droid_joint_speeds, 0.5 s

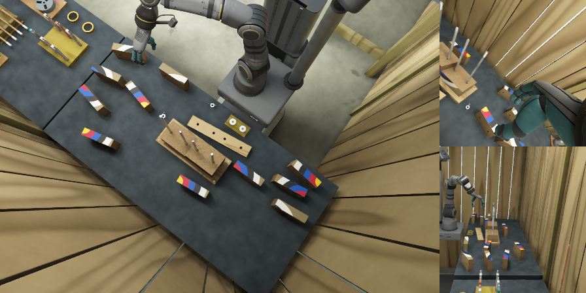R joints 105 0 43 83 32 80 -63, 322 -289 377, -1 0 -100, 100 1 -1, 54, tips 13 6 104, 18 72 105, 3 73 105. Torso joints 493. Base. Camera 575 209 1296, -16 -11 -98, -60 80 0

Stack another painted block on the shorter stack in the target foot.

[0.00, 0.01, 0.00, -0.01, -0.01, 0.00, 0.00, 0.33, 0.000, 0.000, 0.000, 0.000, 0.000, 0.000, 0.000, 0.000, 0.000, 0.000, 0.000, -0.041, -0.005]
